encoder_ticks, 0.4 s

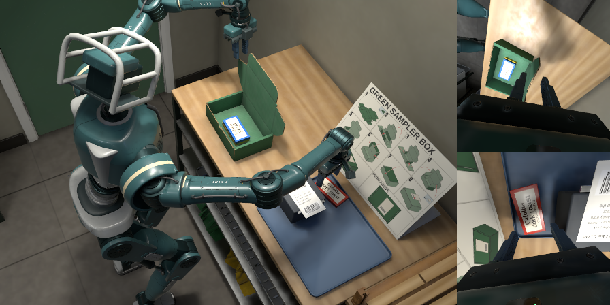R joints 101 36 -109 54 -75 85 -85, 602 -332 70, 0 1 -100, -98 -19 -1, 67. L joints 114 30 -96 70 -67 98 -35, 537 165 232, -1 -14 -99, 97 22 -4, 30. Torso joints 361. Base. Camera -161 -985 1490, 30 51 -81, 88 -47 3
3195,2458,807,2660,1194,3013,1078,67,3340,2392,960,2842,1291,3166,1645,30,361,0,0,2048

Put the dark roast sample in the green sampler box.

3137,2455,805,2657,1180,2954,1079,67,3340,2392,960,2842,1291,3166,1645,30,361,0,0,2048
